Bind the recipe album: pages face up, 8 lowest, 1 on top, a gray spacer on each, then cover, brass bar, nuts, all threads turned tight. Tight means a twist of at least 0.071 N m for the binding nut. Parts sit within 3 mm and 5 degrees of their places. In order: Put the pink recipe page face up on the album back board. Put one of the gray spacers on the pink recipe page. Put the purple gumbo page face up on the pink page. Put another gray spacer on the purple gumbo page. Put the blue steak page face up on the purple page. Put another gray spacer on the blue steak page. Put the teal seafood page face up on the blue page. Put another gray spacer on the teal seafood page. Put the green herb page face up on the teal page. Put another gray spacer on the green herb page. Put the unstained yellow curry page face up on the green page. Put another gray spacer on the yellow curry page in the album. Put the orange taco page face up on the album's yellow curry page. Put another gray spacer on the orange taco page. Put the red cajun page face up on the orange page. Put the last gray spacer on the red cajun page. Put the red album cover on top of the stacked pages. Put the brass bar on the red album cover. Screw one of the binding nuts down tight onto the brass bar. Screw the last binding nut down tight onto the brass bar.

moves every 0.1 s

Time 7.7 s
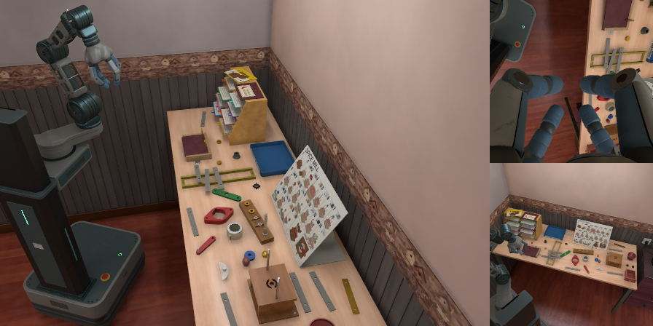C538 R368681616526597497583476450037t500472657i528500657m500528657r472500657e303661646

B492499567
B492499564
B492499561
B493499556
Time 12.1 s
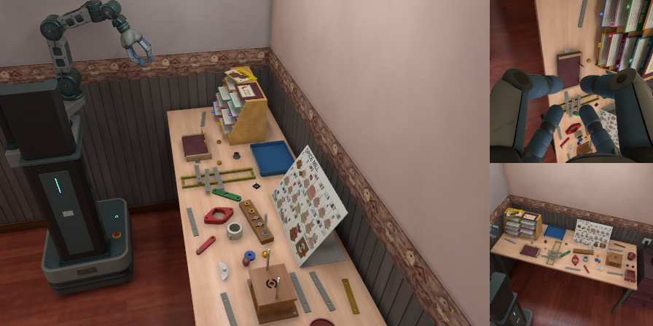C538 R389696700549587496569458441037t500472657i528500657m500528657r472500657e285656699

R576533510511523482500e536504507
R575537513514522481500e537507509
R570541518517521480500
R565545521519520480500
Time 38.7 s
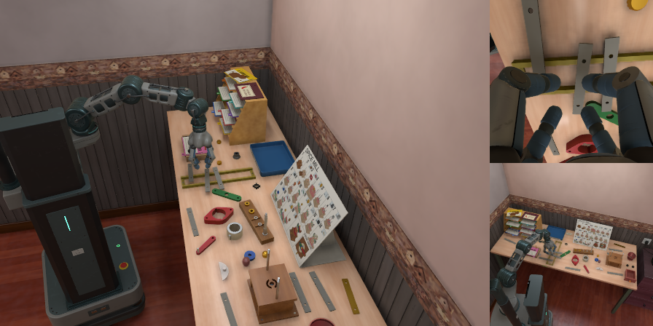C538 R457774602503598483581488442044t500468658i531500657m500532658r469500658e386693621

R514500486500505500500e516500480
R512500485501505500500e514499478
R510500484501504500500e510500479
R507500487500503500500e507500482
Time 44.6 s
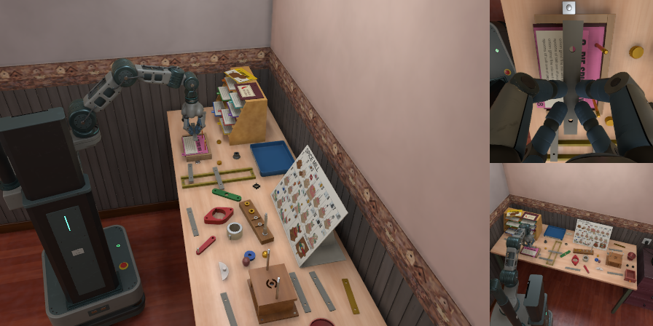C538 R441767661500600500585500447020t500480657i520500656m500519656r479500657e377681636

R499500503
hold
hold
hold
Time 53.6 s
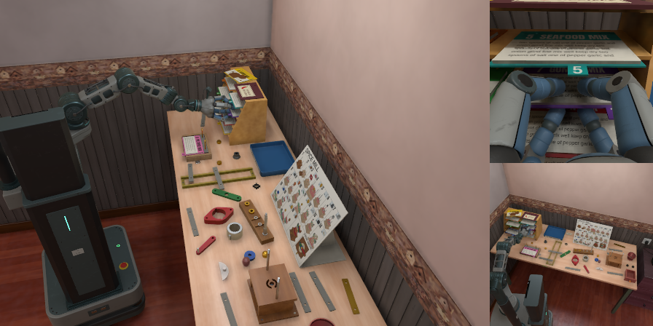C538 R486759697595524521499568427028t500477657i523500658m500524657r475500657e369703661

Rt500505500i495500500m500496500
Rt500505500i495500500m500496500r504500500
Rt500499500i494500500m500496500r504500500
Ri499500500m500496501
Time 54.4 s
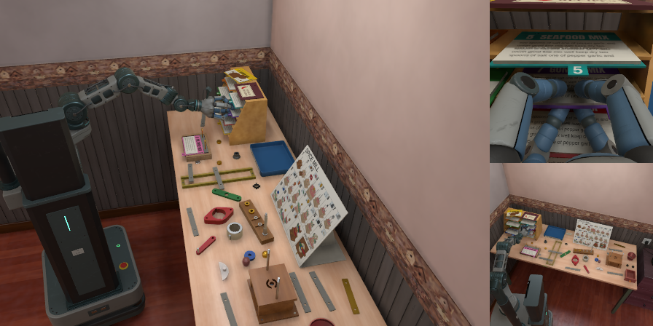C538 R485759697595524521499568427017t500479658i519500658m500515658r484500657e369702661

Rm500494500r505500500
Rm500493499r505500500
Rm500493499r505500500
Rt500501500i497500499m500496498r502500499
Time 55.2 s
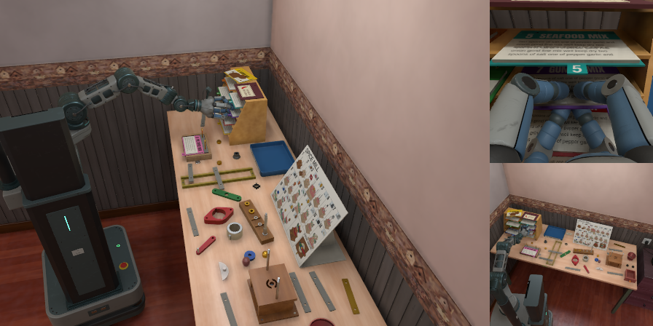C538 R485759697595524521499568427009t500483655i517500657m500510658r490500657e369702661

R500498501i460500469
R498497500501500498500
R494496499502500495500r539500467
R489495498502500492500
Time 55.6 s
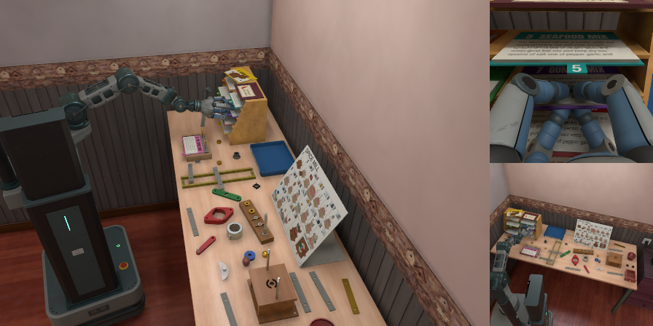C538 R485759697595522521500569428008t500483655i517500657m500510658r489500657e369703661

R481493496502500490500
R472491493503500488500
R464491492503499488500
R468500494502500491500
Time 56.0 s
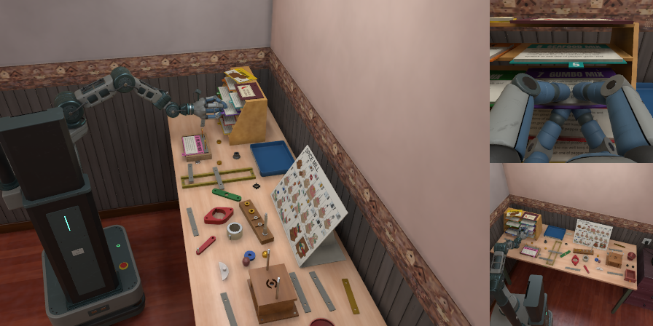C538 R475756695597506523512571430006t500484655i516500656m500510657r490500656e364703664

R468502491501500494500
R461498489
R459498486
R459501484e470490496
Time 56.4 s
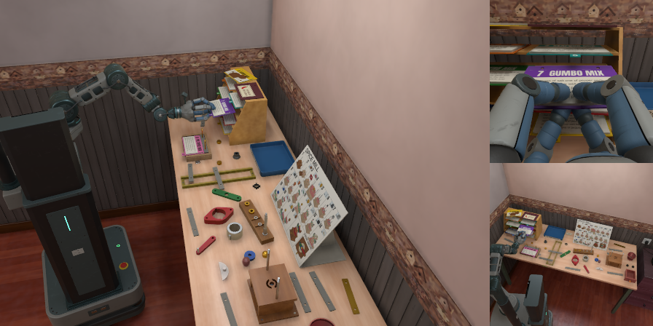C538 R460756691597501523516571431006t500484655i516500656m500510657r490500656e356699665

R457502479500501501500e467490491
R455501474e468489487
R455501471499500502500e472485485
R456503469499500503500e478481483
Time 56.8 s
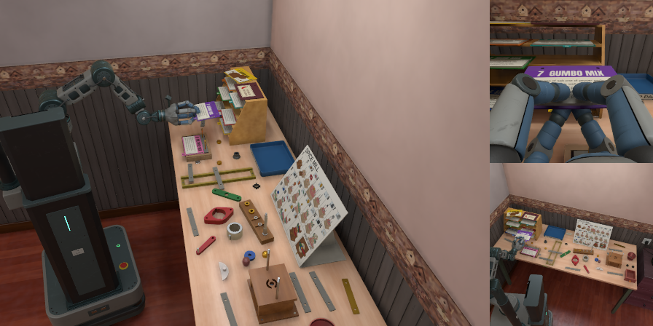C538 R441757682597502523515571431006t500484655i516500656m500510657r490500656e343693660

R457505468499500504500e487480484
R460507468499500504500e499480486
R467513466498500505500e517484487
R472516466499500506500
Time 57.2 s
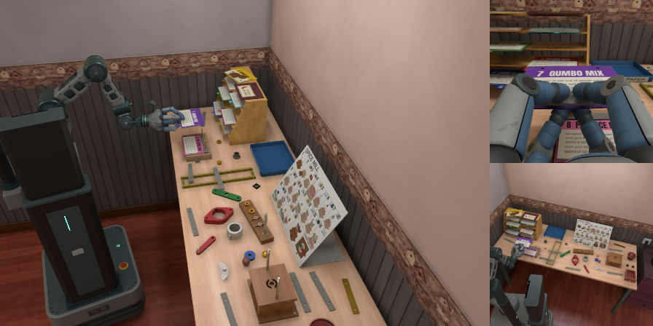C538 R424760669597509523510570430006t500484655i516500656m500510657r490500656e342685654

R480519468499500506500
R486517472499499505500
R492514478499499503500
R496511484499500502500
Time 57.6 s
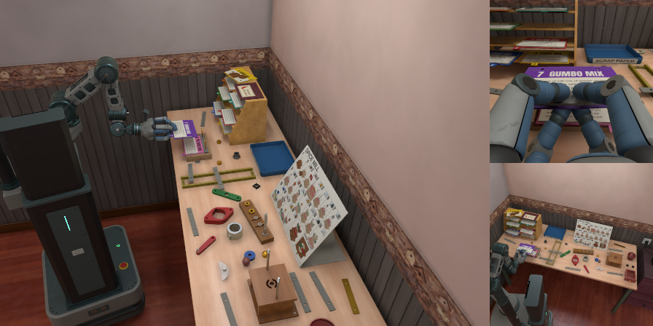C538 R417767657596516523506570429006t500484655i516500656m500510657r490500656e355686650

R498506492
hold
hold
hold
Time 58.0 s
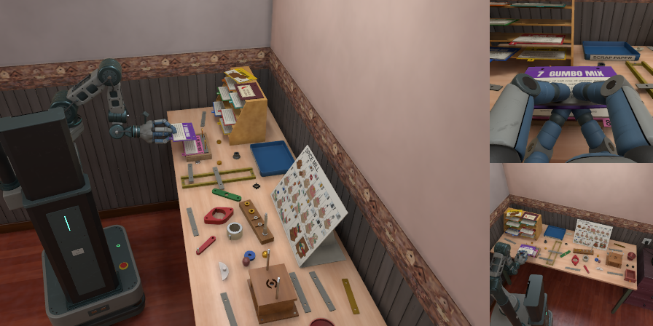C538 R417768655596517523505569428006t500484655i516500656m500510657r490500656e357687649

hold
R500500500499500501500
R501500500498501502500
R502500500497501503500
R502499501496501503500
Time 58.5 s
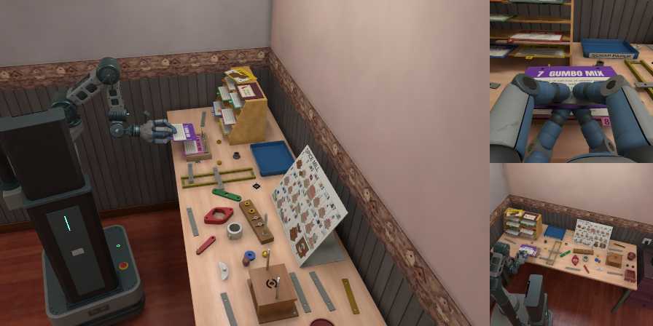C538 R417768655596520522503568426006t500484655i516500656m500510657r490500656e356685649

R502500501496502503500
R502500501496502503500
R501500500496501503500
R502500500497501502500
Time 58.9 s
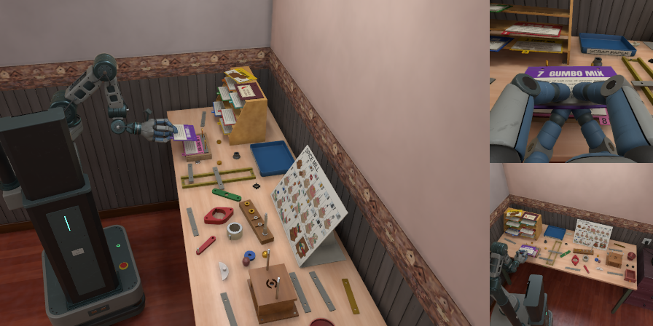C538 R418769655595525519498563423006t500484655i516500656m500510657r490500656e352682650

R501500500
hold
hold
hold
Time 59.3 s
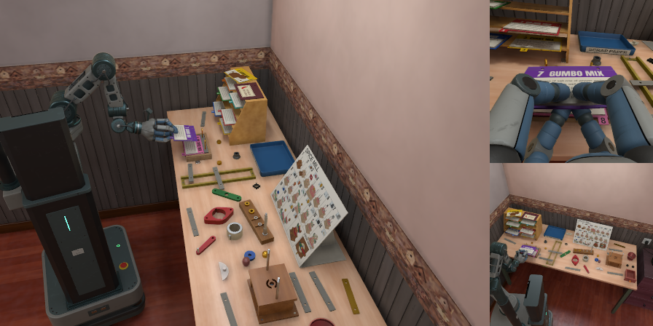C538 R418769655595526518497562422006t500484655i516500656m500510657r490500656e351681651

hold
R505501501501500500500i461500468m500460465
R511503503502500499500
R517505505504500498500
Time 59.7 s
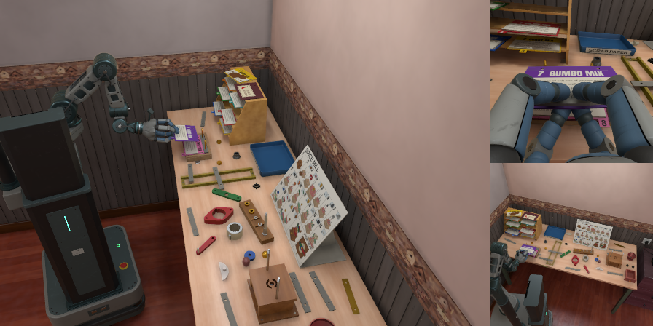C538 R421769655595525518497563423006t500484655i516500656m500510657r490500656e353682651

R520506506505500497500e518511496
R520506505505501498500e516511494
R517506504504501498500
R509507503
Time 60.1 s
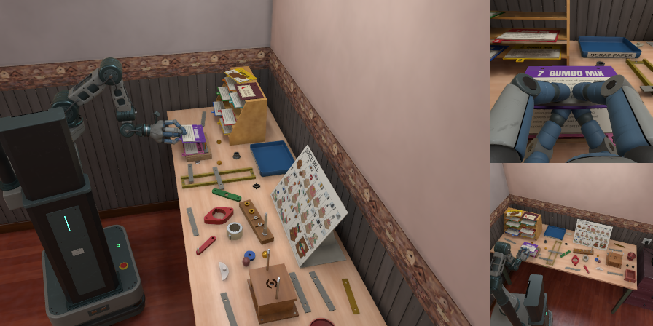C538 R429772657596521518499568427006t500484655i515500656m500510657r490500656e358687649

R504507502501499500500
R501507500
R500507499
R500505500
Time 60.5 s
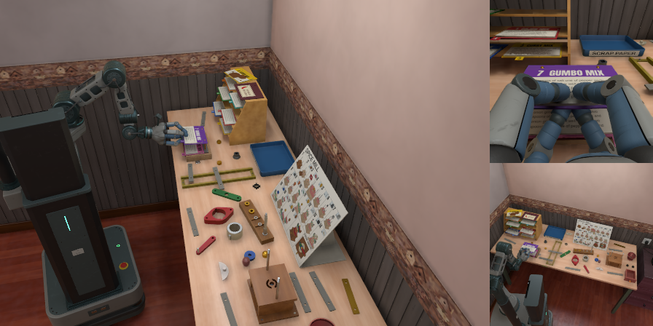C538 R430775658596520519500569428006t500484655i515500656m500510657r490500656e361690649

R500503500
hold
hold
hold
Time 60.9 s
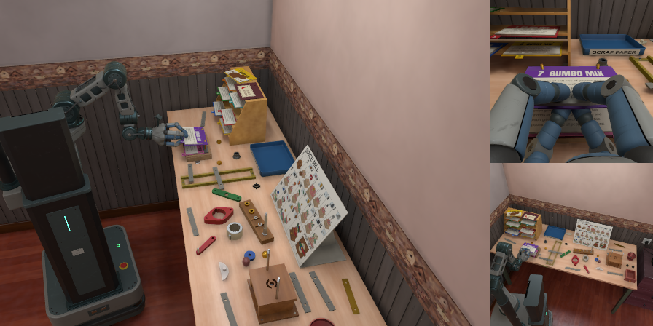C538 R430776658596520519500569428006t500484655i515500656m500510657r490500656e362691649

R500503500t500512494i478500487m500477486r521500486
R500506500t500501500i499500500m500501500r499500500
R500508500500499500500t500498500i502500500m500502500r498500500
R499510500500498500500t500496500i504500500m500504500r496500500
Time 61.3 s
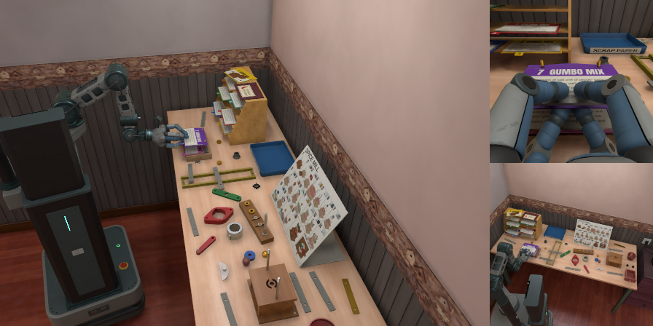C538 R430778658596520520500569428011t500482655i518500657m500512658r488500657e363693649

R500510500t500493500i506500499m500511499r489500499
R500508500500499499500t500491501i507500500m500514499r487500500
R500504500t500492502
Rt500499502i502500501m500505500r495500501
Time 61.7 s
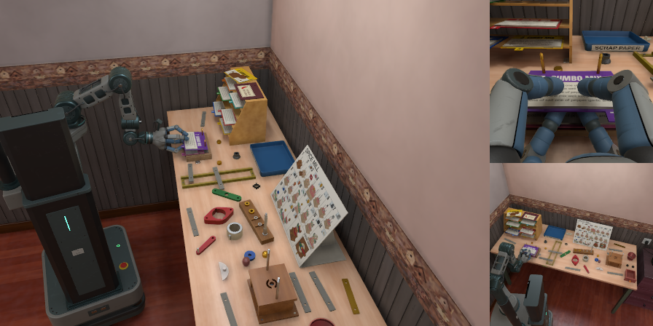C538 R430781658596520521502569428033t500473656i524500657m500525657r476500657e366697649

R498500500t500502501r499500500e505499496
R495500499m500499500r501500500e504499496
R492501497m500499500r501500500
R489502498m500499500
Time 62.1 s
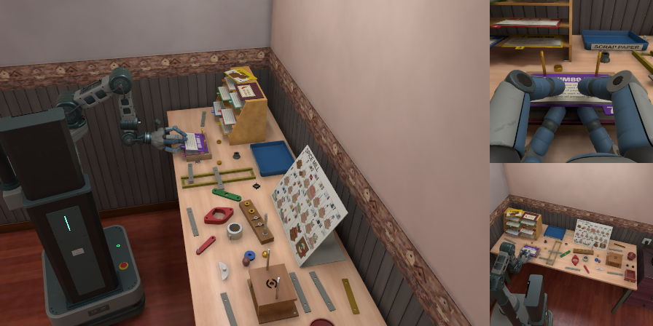C538 R427781657596520521502569428030t500476657i524500657m500525657r476500657e367696648

R489503498
R489504497
R490506497
R491506498
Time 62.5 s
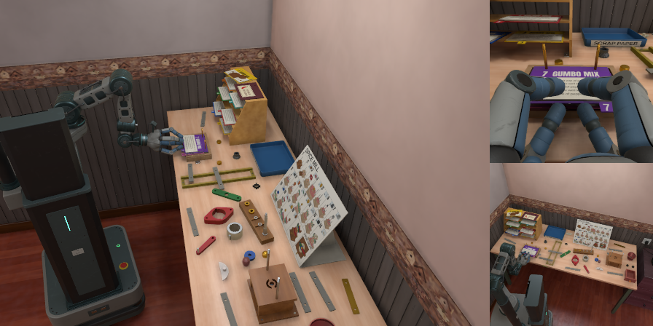C538 R423783656596520521502569428029t500476657i524500657m500524657r476500657e367698648

R493505499
R495503499
R495497499
R495489498
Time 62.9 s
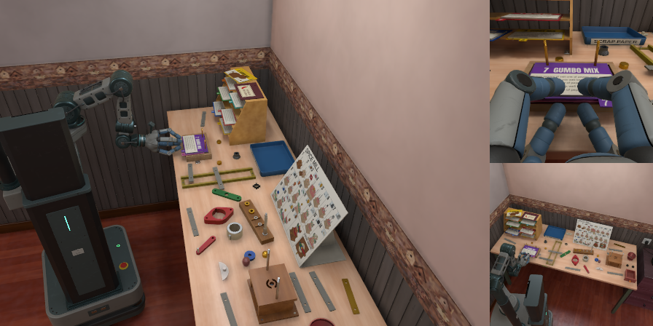C538 R420783656596520521502569428029t500476657i524500657m500524657r476500657e367700648

R495483498e490483500
R495480499e488480500
R495482499e490483499
R496487499e493486499
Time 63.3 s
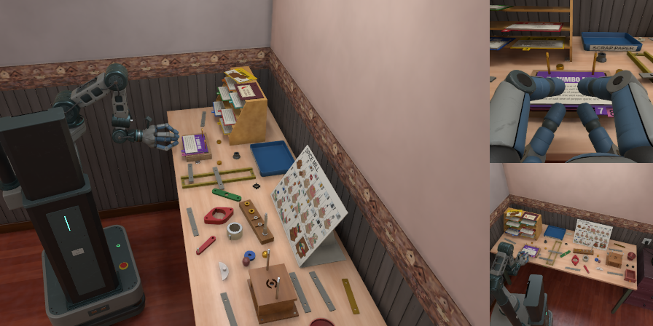C538 R418776655596520521502569428029t500476657i524500657m500524657r476500657e363692648

R498493499e496494499
R500497500e498497500
Re500499500
hold
hold
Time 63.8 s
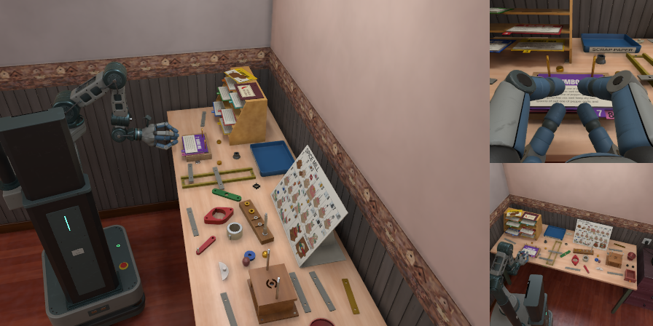C538 R418774655596520521502569428029t500476657i524500657m500524657r476500657e362690647

R500499500t500493500i507500500m500507500r493500500
R500498500
hold
Ri503500500m500503500r497500500
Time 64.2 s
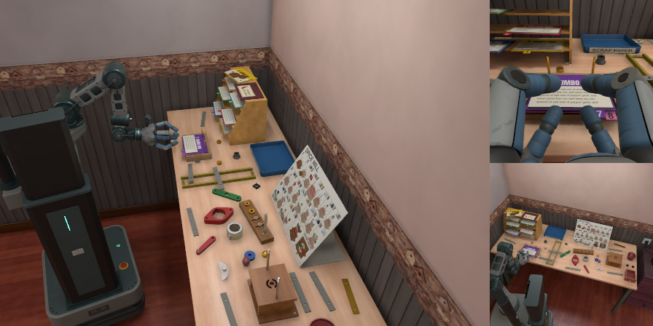C538 R418774655596520521502569428043t500469657i531500657m500531657r469500657e362690647

hold
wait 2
R504498499499500500500
R516493495496501499500
R533485489491502497500
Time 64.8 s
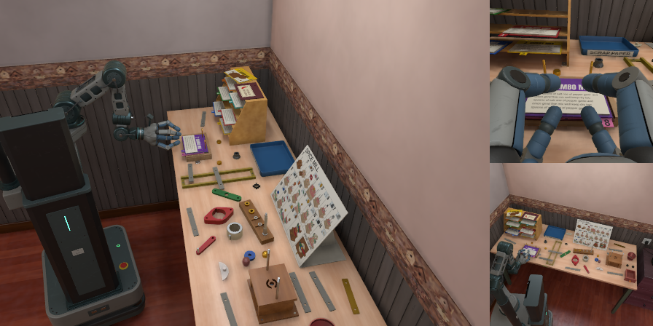C538 R423772654596519520502566425043t500469657i531500657m500531657r469500657e362688647

R549476483486504495500
R561465476483506494500e499474485
R570451468480508494500e497470478
R575437458477510495500
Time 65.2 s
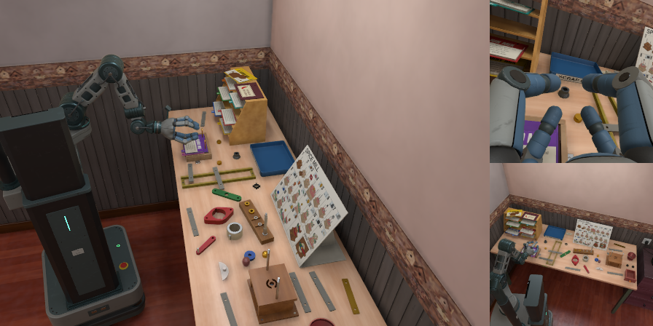C538 R450755641599515506499544410043t500469657i531500657m500531657r469500657e362679641

R573424451476511496500
R564412446476511497500
R553403441477511498500
R539400440479511499500
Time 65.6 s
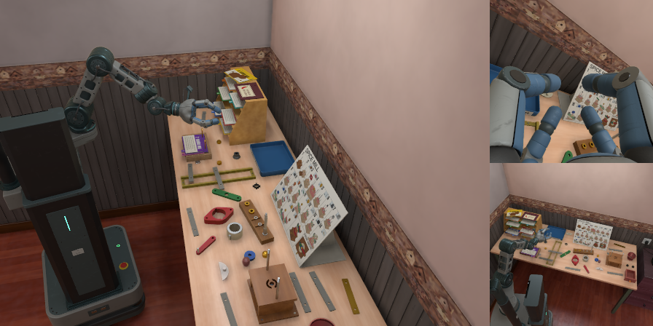C538 R475718617598510486484511402043t500469657i531500657m500531657r469500657e357666629

R524402443482510500500e478479472
R510409449485508501500e478482473
R500421454487507501500e478487477
R494436464490505501500e481492482
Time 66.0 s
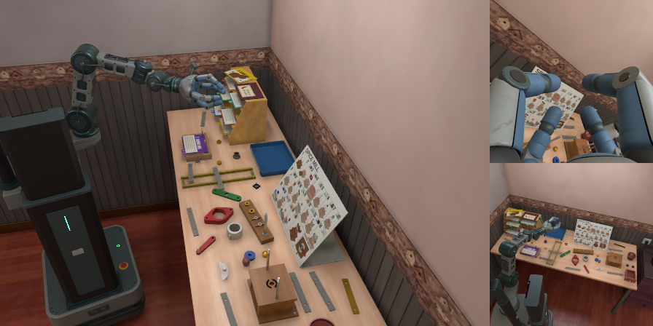C538 R478682596596508473473489404043t500469657i531500657m500531657r469500657e347659619

R493454475493503501500e486495487
R494472485496502501500e491497493
R497488494
hold
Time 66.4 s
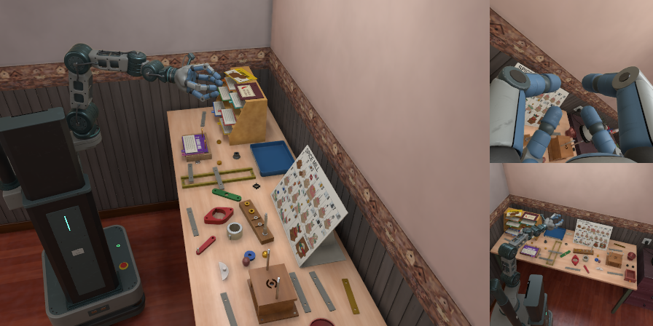C538 R476672591595508470471484405043t500469657i531500657m500531657r469500657e343658615

hold
R500500500
hold
B498500502
B491500511
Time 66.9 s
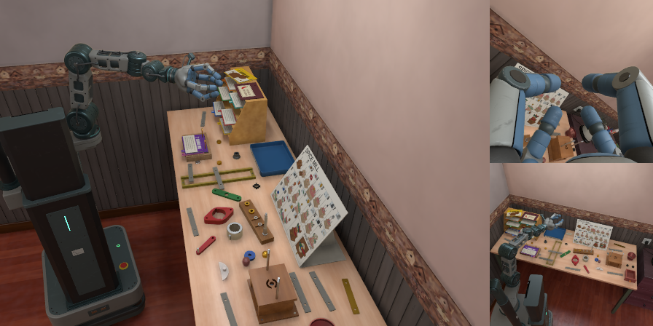C538 R476672591595507470471484405043t500469657i531500657m500531657r469500657e343658615

B479500526
R501500499 B468499544
R501500500 B458498558
B450497567
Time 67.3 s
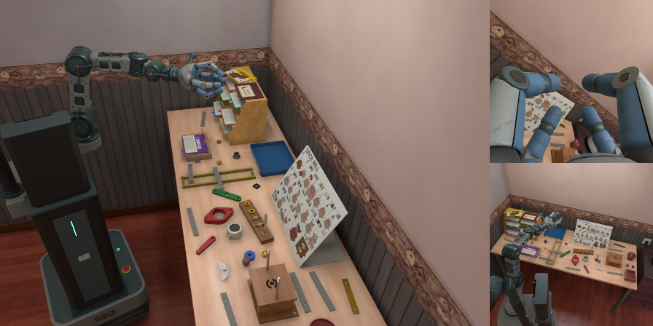C538 R480672599598507481482484403043t500469657i531500657m500531657r469500657e345658608

B445496571
R501501499 B443495574
B444495572
B448496566
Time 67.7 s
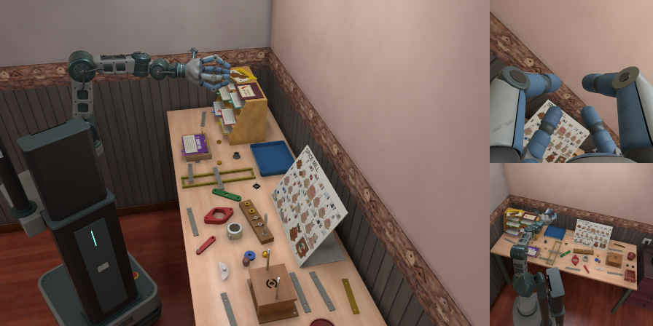C538 R485672617600507503504484401043t500469657i531500657m500531657r469500657e351658596

B454497556
B461497546
R499499500 B472498534
R499499499 B484498518
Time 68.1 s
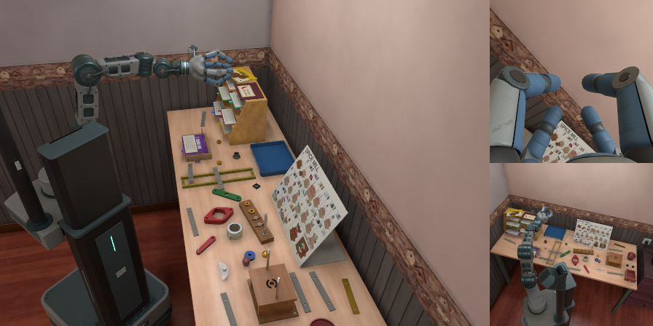C538 R486672629598507518519485403043t500469657i531500657m500531657r469500657e357658589

R499499499 B493499503
R500500499 B494499496
B487499491
B478499487
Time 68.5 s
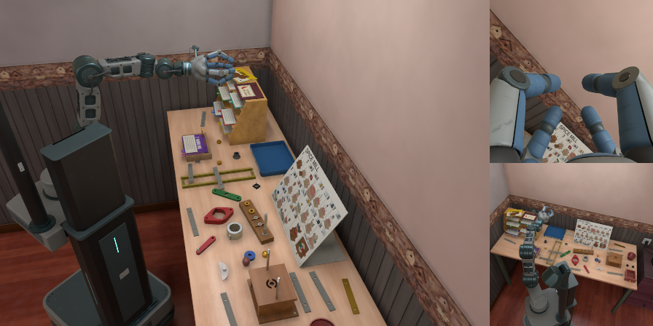C538 R489672627598507518519484403043t500469657i531500657m500531657r469500657e360658586

B469499481
B462500475
R501500499 B455500470
B449501467
